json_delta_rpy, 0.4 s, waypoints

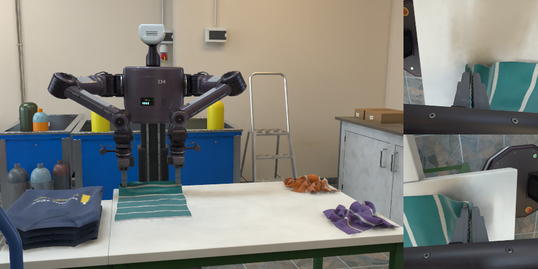R 354 -146 847, -5 0 -100, -100 0 5, 3. L 361 86 852, -5 0 -100, 100 0 -5, 3. Base. Camera 2176 -100 1349, -97 16 -16, 16 99 0

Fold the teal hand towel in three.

{"right": {"position": {"x": -2.3, "y": -1.7, "z": -6.0}, "rotation": {"roll": 0.0, "pitch": -0.2, "yaw": 0.0}, "grip": 0.04}, "left": {"position": {"x": -2.0, "y": 0.3, "z": -4.0}, "rotation": {"roll": -0.1, "pitch": -0.1, "yaw": 0.0}, "grip": 0.04}, "base": {"forward": 0.3, "left": 0.3, "turn_left": 0.0}}
